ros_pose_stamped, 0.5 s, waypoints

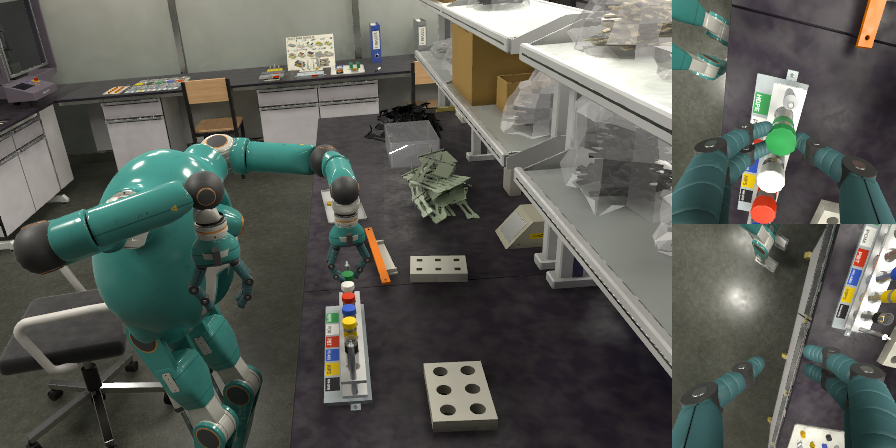R 358 -398 1099, 0 0 -100, 85 53 0, 42, tips 0 -30 146, 12 29 146, -12 29 147. L 488 3 943, -3 -2 -100, 89 45 -4, 21, tips 0 19 144, 12 -20 146, -12 -20 146. Base. Camera 901 -1270 1702, -29 86 -42, 95 29 -8
right_pose: {position: {x: 0.3580, y: -0.3978, z: 1.0995}, orientation: {x: 0.486, y: 0.874, z: -0.001, w: 0.001}}
right_gripper: {position: 0.0422}
right_thumb: {thumb_x: 0.0000, thumb_y: -0.0302, thumb_z: 0.1456}
right_index: {index_x: 0.0115, index_y: 0.0288, index_z: 0.1461}
right_middle: {middle_x: -0.0115, middle_y: 0.0294, middle_z: 0.1467}
left_pose: {position: {x: 0.4880, y: 0.0032, z: 0.9427}, orientation: {x: -0.525, y: -0.851, z: 0.015, w: 0.009}}
left_gripper: {position: 0.0213}
left_thumb: {thumb_x: 0.0000, thumb_y: 0.0186, thumb_z: 0.1439}
left_index: {index_x: 0.0115, index_y: -0.0201, index_z: 0.1458}
left_middle: {middle_x: -0.0115, middle_y: -0.0195, middle_z: 0.1456}
base: {forward: 0.0000, left: 0.0000, turn_left: 0.000}

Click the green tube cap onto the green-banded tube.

right_pose: {position: {x: 0.3595, y: -0.3982, z: 1.1005}, orientation: {x: 0.486, y: 0.874, z: 0.000, w: 0.002}}
right_gripper: {position: 0.0419}
right_thumb: {thumb_x: 0.0000, thumb_y: -0.0294, thumb_z: 0.1453}
right_index: {index_x: 0.0115, index_y: 0.0289, index_z: 0.1461}
right_middle: {middle_x: -0.0115, middle_y: 0.0293, middle_z: 0.1468}
left_pose: {position: {x: 0.4860, y: 0.0044, z: 0.9493}, orientation: {x: -0.386, y: -0.922, z: 0.017, w: 0.014}}
left_gripper: {position: 0.0069}
left_thumb: {thumb_x: 0.0000, thumb_y: -0.0123, thumb_z: 0.1269}
left_index: {index_x: 0.0115, index_y: 0.0054, index_z: 0.1353}
left_middle: {middle_x: -0.0115, middle_y: 0.0055, middle_z: 0.1346}
